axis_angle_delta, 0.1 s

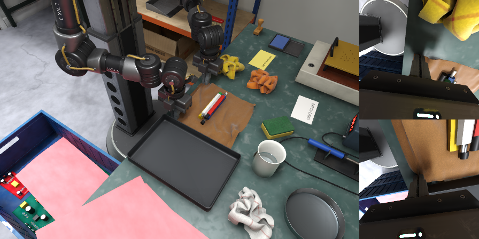R 297 -165 14, 0 0 -100, 100 -1 0, 3. L 295 58 14, 0 0 -100, 100 -1 0, 2. Base. Camera 637 -634 741, -35 51 -79, 83 56 0

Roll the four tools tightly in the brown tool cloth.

right position: 0.1 0.0 0.3; rotation: 0.38 -0.92 0.04 0.1; gripper: 0.3
left position: 0.2 0.0 0.3; rotation: 0.11 -0.98 -0.19 0.2; gripper: 0.3
base: 0.0 0.0 0.0
